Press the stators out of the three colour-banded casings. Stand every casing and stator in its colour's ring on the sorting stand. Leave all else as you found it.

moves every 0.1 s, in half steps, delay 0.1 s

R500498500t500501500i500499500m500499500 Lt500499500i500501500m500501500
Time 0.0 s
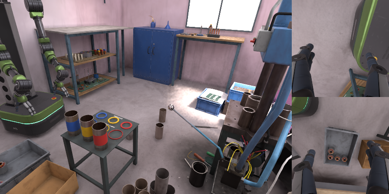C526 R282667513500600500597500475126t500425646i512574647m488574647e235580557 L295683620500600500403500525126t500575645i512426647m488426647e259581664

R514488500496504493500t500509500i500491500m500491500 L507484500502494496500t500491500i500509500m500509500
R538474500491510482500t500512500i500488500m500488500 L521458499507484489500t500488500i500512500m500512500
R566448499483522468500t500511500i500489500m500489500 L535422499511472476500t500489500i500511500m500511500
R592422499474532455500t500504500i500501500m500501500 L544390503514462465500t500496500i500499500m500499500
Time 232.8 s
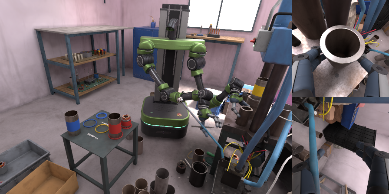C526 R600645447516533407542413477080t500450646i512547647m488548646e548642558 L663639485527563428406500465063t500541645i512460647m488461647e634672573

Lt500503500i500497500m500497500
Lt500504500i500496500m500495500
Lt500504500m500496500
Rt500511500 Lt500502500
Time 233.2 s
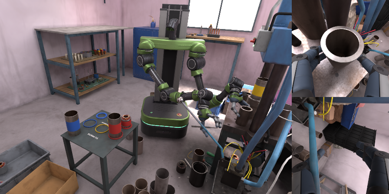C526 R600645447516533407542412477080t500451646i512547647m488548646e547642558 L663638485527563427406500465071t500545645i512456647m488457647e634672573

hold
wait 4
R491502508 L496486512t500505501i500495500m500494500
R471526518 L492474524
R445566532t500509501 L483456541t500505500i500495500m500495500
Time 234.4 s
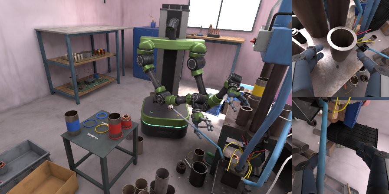C526 R592655453517532407541412477071t500459646i512547647m488548646e539655566 L661632492527563427406500466085t500552645i512449647m488449647e637671573

R471444627499498484500t500485499 L430520551484530546500
R494396607498494466500t500487499 L422532525472534550500
R514364583496488448500t500494499 L417530503461532548500
R529342565496484434500 L416518475450524533500
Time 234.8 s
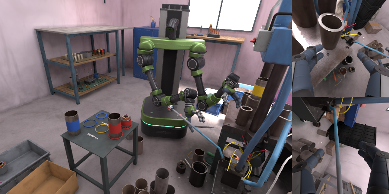C526 R585652473520530407535409478090t500446646i512554647m488554647e533666577 L649632502502561421405477480086t500552645i512449647m488449647e634675582

R537336559498478428500 L416510449440514517500
R545336561498476426500 L419506428437502494500
R553342566501472426500 L423506418440492479500
R565350570507468427500 L433508426450484470500
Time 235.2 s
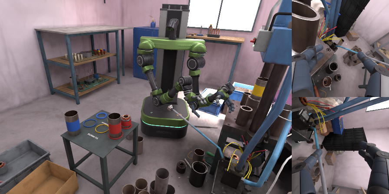C526 R591627483538517409501402482093t500444646i512555647m488554646e534664575 L635634495485535407408461500086t500552645i512449647m488449647e620681595

R576358573514466428500 L445510442462482469500
R596374574525462430500 L466508465477486479500
R614390573534460434500 L482504483488492489500
R635414564545460439500
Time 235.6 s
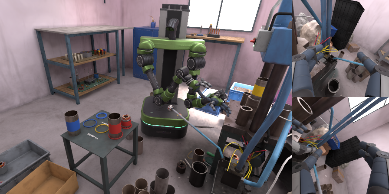C526 R601606493555504416470408476093t500444646i512555647m488554646e538660570 L627635485496514401403474500086t500552645i512449647m488449647e612682602

R649436558553462446500
R662456552561464455500
R669470548566466461500
R672480546569470467500
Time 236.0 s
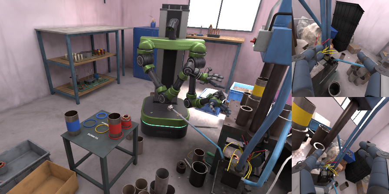C526 R627592504573502432450435444093t500444646i512555647m488554646e546652566 L626636484499511401403477499086t500552645i512449647m488449647e611682603

R674488545570472473500
R672490546570476475500
R667490549567478479500
R644488545558484483500
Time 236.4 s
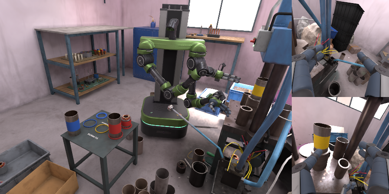C526 R654589510584512447452470417093t500444646i512555647m488554646e556641565 L626636484499511401403477499086t500552645i512449647m488449647e611682603

R613488538544488487500
R569492523528494492500
hold
R512498504
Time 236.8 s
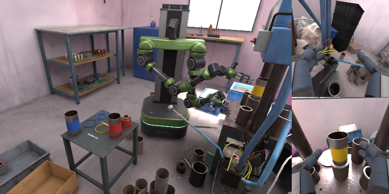C526 R675588517589517458458498409093t500444646i512555647m488554646e565631566 L626636484499511401403477499086t500552645i512449647m488449647e611682603

hold
hold
hold
hold
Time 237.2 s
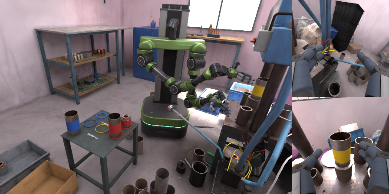C526 R676588517589518459458500409093t500444646i512555647m488554646e565630566 L626636484499511401403477499086t500552645i512449647m488449647e611682603

hold
L498500501
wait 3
R517506494
R538512486
R554518478
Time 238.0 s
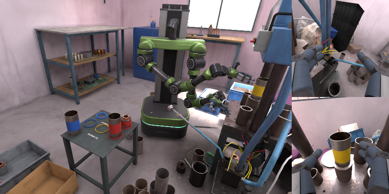C526 R677588517589518458458500409093t500444646i512555647m488554646e565630566 L625636484499511401403477499086t500552645i512449647m488449647e611682603

R560520475
R555520475
R550518478
R540514485
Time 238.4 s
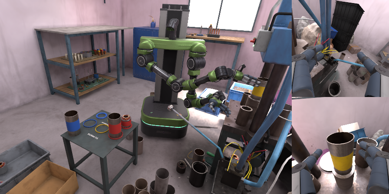C526 R686591513589518459458500409093t500444646i512555647m488554646e568623565 L625636484499511401403477499086t500552645i512449647m488449647e611682603

R530510488
R517506494
hold
hold
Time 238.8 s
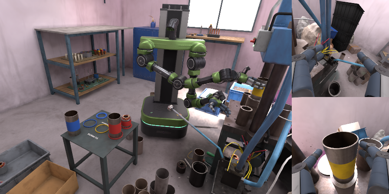C526 R692594510589518459458500409093t500444646i512555647m488554646e571617565 L625636484499511401403477499086t500552645i512449647m488449647e611682603

Rt500504500i500496500m500495500
hold
Rt500505500i500496500m500495500
Rt500505500i500495500m500494500
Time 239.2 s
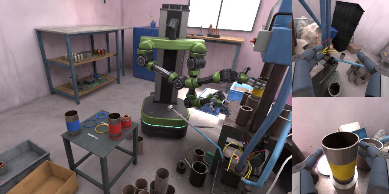C526 R692594510589518458458500409088t500447646i512553647m488551646e571617565 L625636484499511401403477499086t500552645i512449647m488449647e611682603

Rt500505500m500495500
Rt500505500i500495500m500495500
Rt500505500i500495500m500499500
Rt500505500i500495500
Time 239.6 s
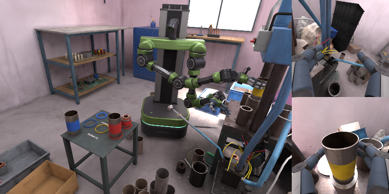C526 R692594510589518458458500409080t500451646i512549647m488547646e571617565 L625636484499511401403477499086t500552645i512449647m488449647e611682603

Rt500505500i500501500
Rt500506500i500495500m500494500
Rt500520497i500484499m500483499
Rt500532492i500472496m500472496
Rt500536490i500469495m500469495
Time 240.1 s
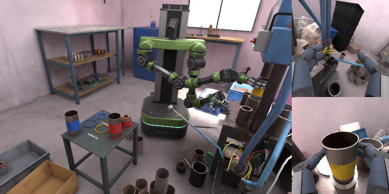C526 R692594510589518458458500409072t500457645i512546647m488546646e571617565 L625636484499511401403477499086t500552645i512449647m488449647e611682603

Rt500537489i500467494m500467494
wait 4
R496496500
hold
hold
hold
R497488499 L477516500505502497500t500499500
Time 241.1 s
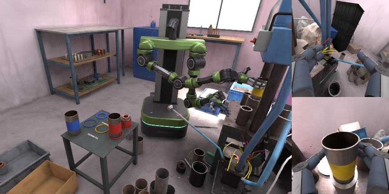C526 R692594510589518459458500409070t500458645i512546647m488546646e571617565 L625636484499511401403477499086t500552645i512449647m488449647e611682603

R497478499 L453538501515502493500
R497464499 L422572507530500488500
R493450504 L405598514543496482500
R475446513 L412624529556486479500
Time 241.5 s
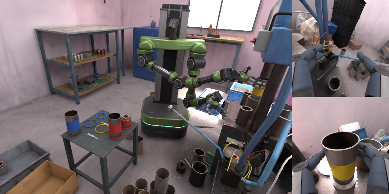C526 R692592510589518459458500409070t500458645i512546647m488546646e571616564 L618643484499521402402481497085t500552645i512449647m488449647e610683605

R449450520501498497500 L437640542563476477500
R408454515508494495500 L478648552564464479500
R370456503516488492500 L517650558564454481500
R342462488521484489500 L549646559560446486500
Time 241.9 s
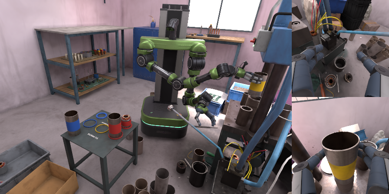C526 R683584512590518460459503409070t500458645i512546647m488546646e569619564 L609667491516551415402497480085t500552645i512449647m488449647e608682614

R330472481524480490500 L572640559555440489500
R325482480521480489500 L585634557549436491500
R323490481518482491500 L594630557543434494500
R322496484515486493500 L600628555537432496500
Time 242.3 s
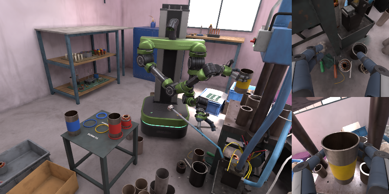C526 R657581509594517471469517406070t500459645i512546647m488546646e557630557 L621690500543571444414513451085t500552645i512449647m488449647e608682619

R323502485511488495500 L604628553531430497500
R323508488510490496500 L606628549525430499500
R322514491 L609628545519428500500
R323518493504496500500 L612628539512428500500
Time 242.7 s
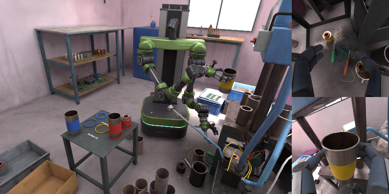C526 R629582507596516478475523406070t500459645i512546647m488546646e542640552 L638711509559577476438525426085t500552645i512449647m488449647e608682619

R325522496 L613630533504430500500
R326526498503502501500 L616630524493434500500
R326530500501506502500 L620628515484438501500
R326532500499510503500 L625624500472442501500
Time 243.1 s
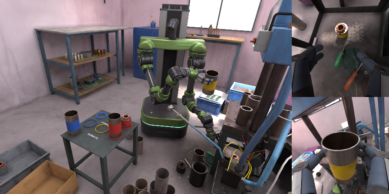C526 R602586507596516479475525406070t500459645i512546647m488546646e527648551 L657732514563578502470526408085t500552645i512449647m488449647e607682614

R327534502500512504500 L628614486464450499500
R328534504499516506500 L614590476461462498500
R328536504499520506500 L592562471463474497500
R327536507498524504500 L559532477473486498500
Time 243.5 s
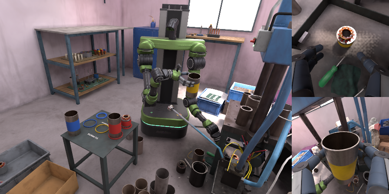C526 R574591507594519471467523408070t500459645i512546647m488546646e511656553 L676750512561579505496510401085t500552645i512449647m488449647e610683605

R328538504498530504500 L531514485
R328538504498534504500 L512502493
R330536503496538505500
R330534503495542503500
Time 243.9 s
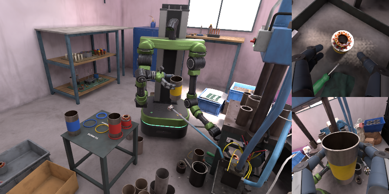C526 R550597507589520458455521413070t500459645i512546647m488546646e495663560 L681753510561579501500501400085t500552645i512449647m488449647e612682601

R328532501493546504500
R330530500493550504500
R329528498492554503500
R330526496490556504500
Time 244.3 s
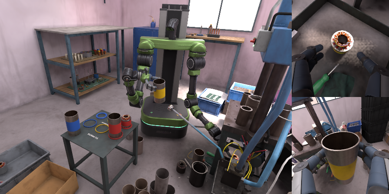C526 R523603507576520438435517426070t500459645i512546647m488546646e483668571 L681753510562579500500500400085t500552645i512449647m488449647e612682601

R329524494490558504500
R329522491489558505500
R330522488489560505500
R331522486489558505500
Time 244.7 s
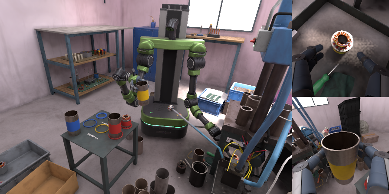C526 R492608506549518415413511452070t500459645i512546647m488546646e476672582 L681753510562579500500500400085t500552645i512449647m488449647e612682601

R331524483489556505500
R334532476490554506500
R337540470490552506500
R344552458493550507500
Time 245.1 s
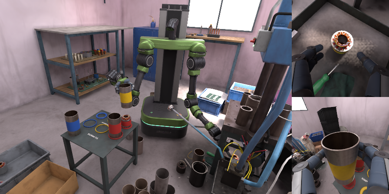C526 R465612503521513403402507480070t500459645i512546647m488546646e472674590 L681753510562579500500500400085t500552645i512449647m488449647e612682601

R352566448497546507500
R368582436501542506500
R387594429506536506500
R416594430508528505500
